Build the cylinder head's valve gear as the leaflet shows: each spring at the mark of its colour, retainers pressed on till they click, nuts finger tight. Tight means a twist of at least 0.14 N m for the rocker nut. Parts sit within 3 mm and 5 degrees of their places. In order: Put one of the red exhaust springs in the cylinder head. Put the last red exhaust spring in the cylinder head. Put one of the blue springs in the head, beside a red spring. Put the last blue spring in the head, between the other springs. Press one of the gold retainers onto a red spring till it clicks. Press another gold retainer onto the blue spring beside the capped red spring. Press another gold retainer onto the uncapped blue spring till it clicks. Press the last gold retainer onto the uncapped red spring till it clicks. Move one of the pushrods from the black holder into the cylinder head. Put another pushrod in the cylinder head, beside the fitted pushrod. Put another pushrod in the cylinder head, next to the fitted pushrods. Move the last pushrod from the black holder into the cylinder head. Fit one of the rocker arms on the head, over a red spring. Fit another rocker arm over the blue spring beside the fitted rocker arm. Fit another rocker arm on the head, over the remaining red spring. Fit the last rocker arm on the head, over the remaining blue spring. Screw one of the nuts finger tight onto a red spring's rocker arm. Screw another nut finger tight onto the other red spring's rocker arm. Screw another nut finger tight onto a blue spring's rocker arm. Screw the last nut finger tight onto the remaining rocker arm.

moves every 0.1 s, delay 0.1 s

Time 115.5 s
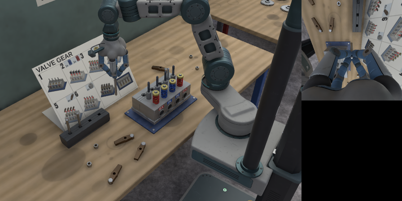C541 R468687505499600500497500600006t500487657i513500657m500512658r488500658e538617502

R545493529
R545494529
R545495529
R544497529
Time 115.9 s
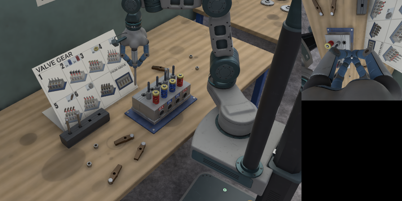C541 R488684518499600500497500600006t500487657i513500657m500512658r488500658e557613506

R541498527
R535500522
R527502518
R517505512
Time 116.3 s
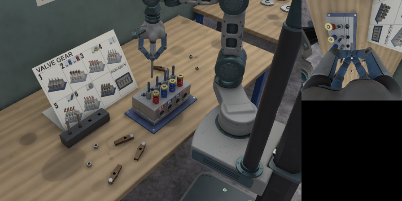C541 R504684529499600500496500600006t500487657i513500657m500512658r488500658e572612507

R510506506
R504504502
Rt500502499i495499498m501494496r507499496
hold
